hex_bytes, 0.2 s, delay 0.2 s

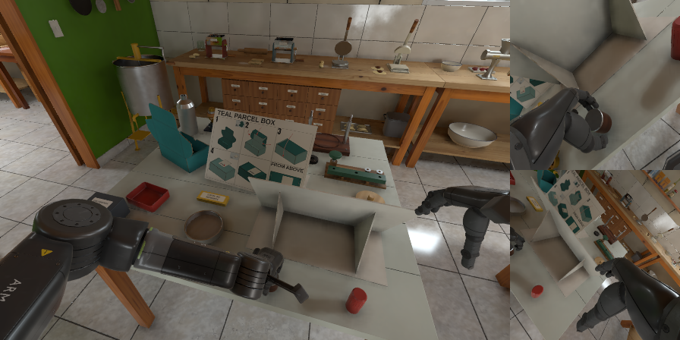R 354 369 275, 0 100 0, -10 0 99, 96, tips 15 -12 123, 21 106 124, 4 106 125, -13 107 122, -28 104 102. L 42 638 323, -1 100 0, -41 -1 -91, 56, tips 15 -11 124, 24 -82 125, 6 -82 125, -10 -40 66, -21 -39 60. Base. Camera 665, 0 62 79, 100 0 0

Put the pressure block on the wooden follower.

800800800800800800000800800800800800800800800800800800800800800800800800800800800800A41800789800800879800800877800800800800800800800800800800
